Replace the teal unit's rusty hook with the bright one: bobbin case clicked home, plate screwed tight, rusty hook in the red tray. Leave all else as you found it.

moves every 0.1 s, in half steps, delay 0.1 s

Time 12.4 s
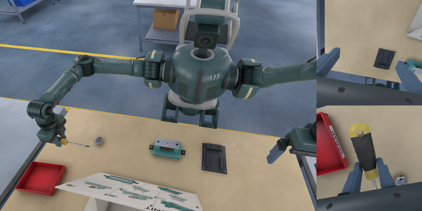C548 R392679358494600501520500598029e414629430 L591621305500600499402500518110e633584364

R517496500501512496500
R536492502503526492500
R563488502505542486500
R583484501506556482500
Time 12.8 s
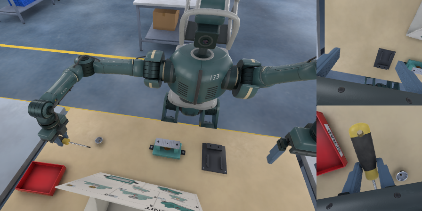C548 R397678358498600503532498595029e414628430 L591621305500600499402500518110e633584364

R593480501508566479500
R595480502506568478500 L499500502500500500460
R596480501506568478500 L489500509500500503460e507506498
R596480501509568477500 L475500521500498507460e512510497
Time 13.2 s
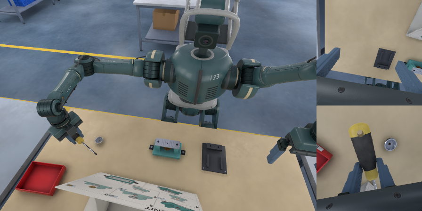C548 R416674359514599504571486569029e414629431 L590621305500600500402500518101e633584364

R597480499512568477500 L453500540501496513460
R596480501515566479500 L436500554503496517460
R595478502521564478500 L421498564503496520500
R596478501526562477500e501488491 L419498567504494522500
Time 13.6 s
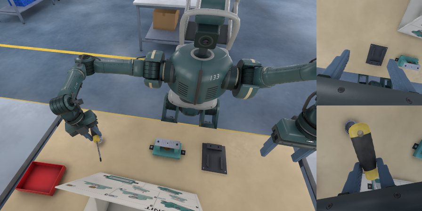C548 R435670359529596503590471532029e414629432 L581621313492600500402492516070e636585365

R594478500529562477500e503482490 L420498565504494522500
R594478500531562478500 L419498567504494522500
R594478500529562477500 L418498569504494522500e498488513
R594478500529562477500 L419498567504494522500e495486514
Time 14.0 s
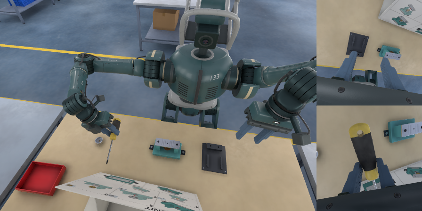C548 R458665359548588504586455476029e414626429 L561621329474597501404474511048e637583368

R594478500533558479500 L419498567502494521500e493488510
R594478500538556478500 L417498566502496521500e490488507
R594478500544554477500 L417500566504496522500e487486508
R592478500545550479500 L420500565504494522500e484486508
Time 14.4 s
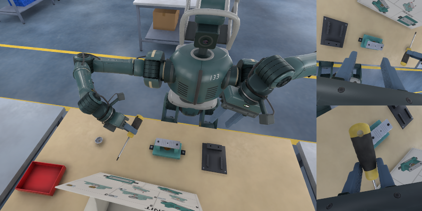C548 R478660359562579502559455433029e415623426 L544621343459591501409459507048e634580370

R594476500548548478500 L421502564504494522500e481484506
R594476500546548477500 L426510560502496521500e478484506
R593478498546548477500 L441528546501496516500
R587478499545546479500 L461546533502498511500
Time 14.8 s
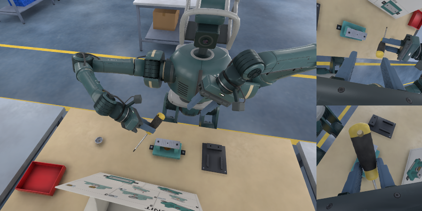C548 R498656359574567503524478406029e416619420 L527622356446584501416446502048e630577371

R568482498537538483500 L478548516
R547488497524526488500 L492538504500500503500
R521494498510512493500 L497520500
R507498500
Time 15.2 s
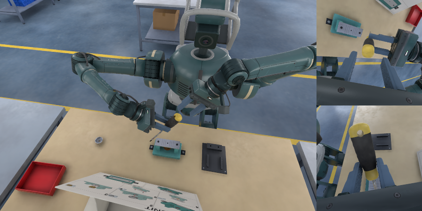C548 R511652359582558499499499400029e418617417 L523631359443582501418443501048e628577370

hold
R498500499500500500500
L500502500499500502497
L493512500497498500497
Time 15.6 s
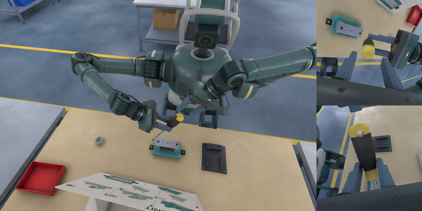C548 R511652359582557499499500400029e418617417 L523631359443582501418443501045e628577370

L484524498
L471542499498498499500
R500500500 L461554499e450490491
L458560499
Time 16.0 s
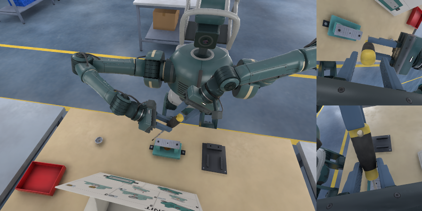C548 R511652359582557499499500400029e418617417 L518639359443582499418443501045e621576368

L460558501
L468546499
L477532501
L487518501
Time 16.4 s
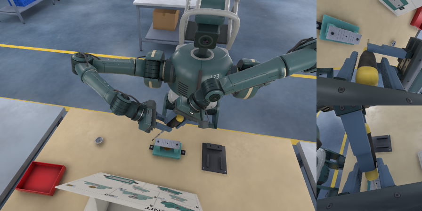C548 R511652359582557499499500400029e418617417 L511649358443582499418443501045e612576366

hold
hold
L502498501500500500460
L502500501500500500460
